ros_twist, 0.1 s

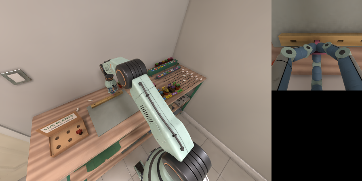R 623 31 929, 0 0 -100, 46 89 0, 1, tips 0 -8 146, 7 3 146, -9 5 147. Base. Head -33 46. Camera 39 166 1534, 58 -38 -72, -55 -84 0

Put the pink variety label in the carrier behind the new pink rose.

twist: {linear: {x: -0.016, y: -0.025, z: 0.148}, angular: {x: 0.00, y: 0.00, z: 0.00}}
gripper: {position: 0.000}
thumb: {thumb_x: 0.000, thumb_y: 0.000, thumb_z: 0.000}
index: {index_x: 0.000, index_y: 0.000, index_z: 0.000}
middle: {middle_x: 0.000, middle_y: 0.000, middle_z: 0.000}
cmd_vel: {linear: {x: 0.000, y: 0.000}, angular: {z: 0.00}}
head: {pan: 0.00, tilt: 0.00}
